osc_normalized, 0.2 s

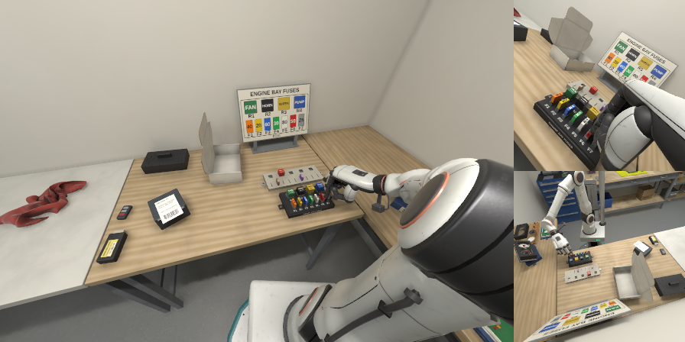R 472 -115 83, 17 25 -95, 79 55 28, 0, tips 30 62 114, 25 62 175, 9 62 106, -15 57 94, -31 55 85. Base. Camera 19 159 641, 72 2 -69, 3 -100 0

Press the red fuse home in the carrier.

[0.009, -0.005, 0.085, 0.000, 0.000, 0.000, 1.00, 0.000, 0.000, 0.000, -0.002, 0.017, 0.005, 0.000, 0.000, 0.000, 0.000, 0.000, 0.000, 0.000, 0.000, 0.000, 0.000, 0.000, 0.000]
